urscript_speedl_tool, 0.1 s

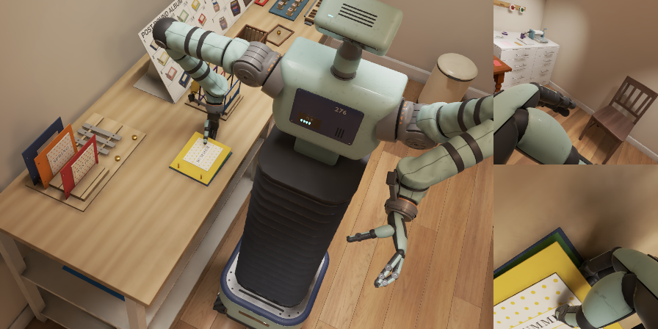R 5 1292 1167, -20 42 -89, 31 88 35, 13, tips 13 26 105, 20 53 105, 5 50 105. L 330 824 467, -81 44 -38, -46 -9 88, 81, tips 13 10 103, 18 -89 104, 3 -89 105. Base. Camera 1322, 9 76 64, 99 -11 0

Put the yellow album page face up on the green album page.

speedl(in_tool([-0.004, 0.002, -0.006, -0.05, -0.01, 0.03]), a=5) # right
rq_move(209) # right
set_thumb([0.000, 0.000, 0.000]) # right
set_index([0.000, 0.000, 0.000]) # right
set_middle([0.004, 0.010, 0.002]) # right
speedl(in_tool([0.000, 0.000, 0.000, 0.00, 0.00, 0.00]), a=5) # left
rq_move(0) # left
set_thumb([0.000, 0.000, 0.000]) # left
set_index([0.000, 0.000, 0.000]) # left
set_middle([0.000, 0.000, 0.000]) # left
set_base([0.000, 0.000, 0.00])
